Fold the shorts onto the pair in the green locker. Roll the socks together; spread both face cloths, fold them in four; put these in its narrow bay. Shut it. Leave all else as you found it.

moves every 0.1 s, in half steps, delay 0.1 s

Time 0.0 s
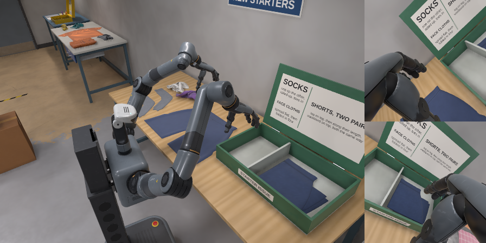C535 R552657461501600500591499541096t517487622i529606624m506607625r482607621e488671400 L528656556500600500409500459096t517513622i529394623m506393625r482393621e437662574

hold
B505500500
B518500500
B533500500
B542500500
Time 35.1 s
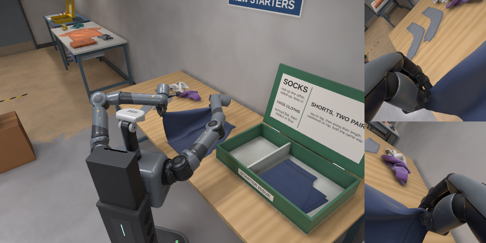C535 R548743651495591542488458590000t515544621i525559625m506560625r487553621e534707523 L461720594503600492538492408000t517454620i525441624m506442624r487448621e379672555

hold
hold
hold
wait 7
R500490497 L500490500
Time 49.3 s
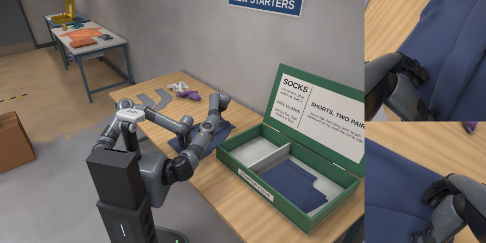C535 R551763620510595471469531590057t517510623i527583625m506584624r484584621e523716531 L496764558512595472537470412058t517490623i527417625m506416625r484416621e411688560

R498500501
R502500499 L502500499
R503500495 L505498493
R511500488 L510498484
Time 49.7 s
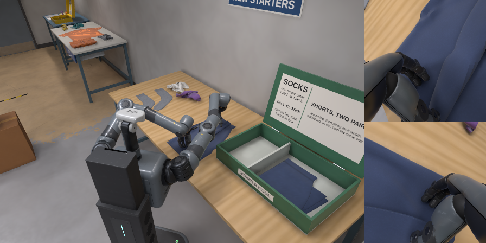C535 R551763620510595471469531590057t517510623i527583625m506584624r484584621e526716530 L496764557512595472537469412058t517490623i527417625m506416625r484416621e412688559

R516500481 L513500476
R516500476 L514500473
R516498473 L515500471
R516498473498502501500 L515500471497500500500
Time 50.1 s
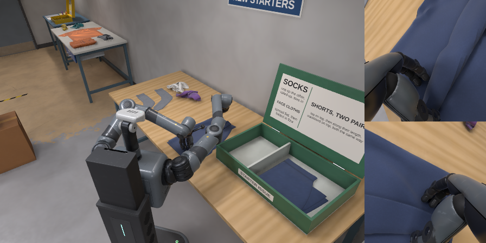C535 R555763615510595471469531590057t517510623i527583625m506584624r484584621e535717523 L499764552512595472537470412058t517490623i527417625m506416625r484416621e415688558

R515498474 L515500471e517494489
R516500476500500500500 L516500473
R518500475 L515500471
R516500473 L515500471
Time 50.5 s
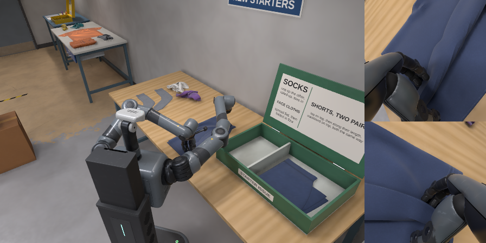C535 R558763610510595471470531590057t517510623i527583625m506584624r484584621e542717517 L502764546512595471537469412058t517490623i527416625m506416625r484416621e419687555

R515500474 L515498471
R516498476 L515500471
R516498476 L514500473
R515500474 L515500471
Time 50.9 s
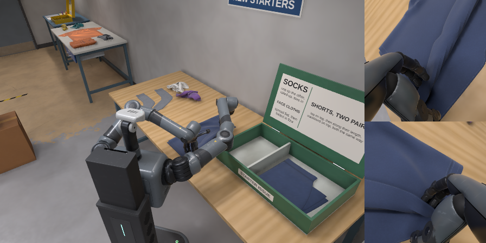C535 R562763605510595471470531590057t517510623i527583625m506584624r484584621e547717511 L506764540512595471537469412058t517490623i527416625m506416625r484416621e423688553

R516500476 L515498471
R516498476 L515498471
R515498477 L514500473
R515498477 L514500473
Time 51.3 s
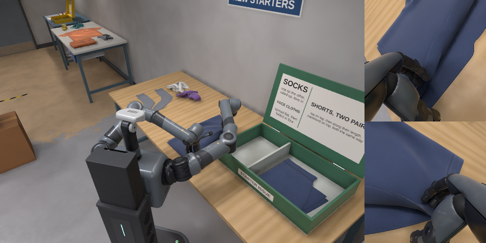C535 R565763599510595471470531590057t517510623i527583625m506584624r484584621e550717506 L509764534512595471537469412058t517490623i527416625m506416625r484416621e428688550

R515498474 L515500471
R515498474 L515496471
R516494476 L516494473
R515486477 L515488477
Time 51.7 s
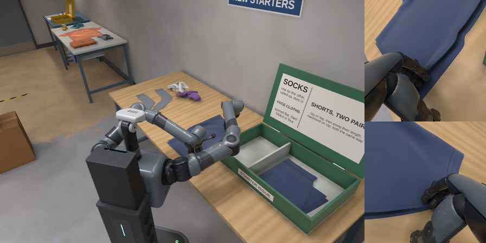C535 R568762594510595471470531590057t517510623i527583625m506584624r484584621e553716501 L512763528511595471537469412058t517490623i527416625m506416625r484416621e432688547

R512480480 L513482481
R508478485 L508478485
R505482490 L505484490
R503488495 L503490495
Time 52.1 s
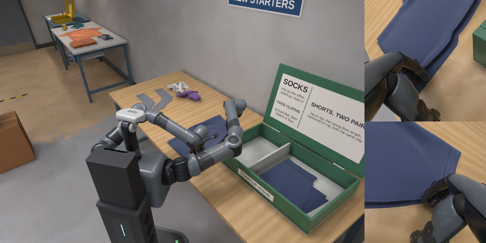C535 R571758591510595471470531590057t517510623i527583625m506584624r484584621e555715498 L514759524512595471537469412058t517490623i527416625m506416625r484416621e433688544

R503494497 L502494496
R502496499 Le500506503
L500498500
hold
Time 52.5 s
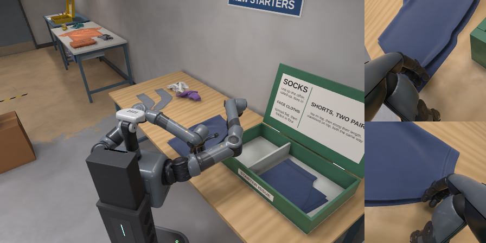C535 R571757590510595471470531590057t517510623i527583625m506584624r484584621e555715498 L515758524512595471537469412058t517490623i527416625m506416625r484416621e433688545

hold
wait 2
R498490501503504500500 L492486509503502500500
R498476501504508502500t500499500i500501500m500501500r500501500 L484468521506506500500t500501500i500499500m500499500r500499500
R497462503507510502500 L476452533508510501500
